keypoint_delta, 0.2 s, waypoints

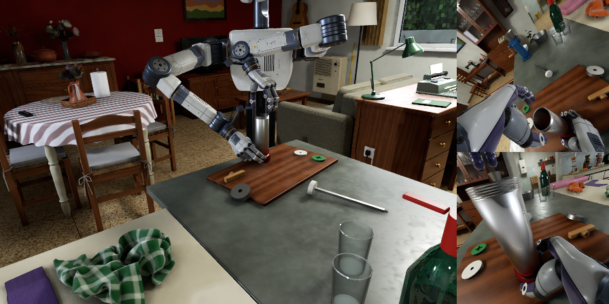R 111 484 1148, 74 67 6, 9 0 -100, 59, tips 15 10 124, 24 84 125, 6 84 126, -10 40 65, -21 39 59. L 117 283 1148, 0 100 -1, -71 0 70, 70, tips 15 -4 125, 24 -89 126, 6 -89 126, -10 -40 66, -21 -40 59. Base. Camera 519, -1 37 93, 100 4 0

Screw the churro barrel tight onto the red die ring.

R500500500502500484499500517t503542489i498478497m499479494r500500497l501500497 L500500500500500501499500500t500500500i500500500m500500500r500499499l499500500 B500500500
